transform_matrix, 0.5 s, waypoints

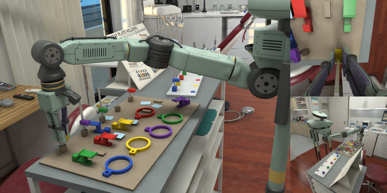R 582 560 72, 2 1 -100, -30 95 0, 15. Base. Camera -137 894 468, 67 -64 -37, -71 -70 -7
matrix: -0.954 -0.300 0.020 0.582 -0.299 0.954 0.005 0.560 -0.021 -0.001 -1.000 0.072; gripper: 0.015
base: 0.000 0.000 0.000

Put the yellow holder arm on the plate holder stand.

matrix: -0.954 -0.300 0.017 0.564 -0.300 0.954 -0.001 0.550 -0.016 -0.006 -1.000 0.125; gripper: 0.007
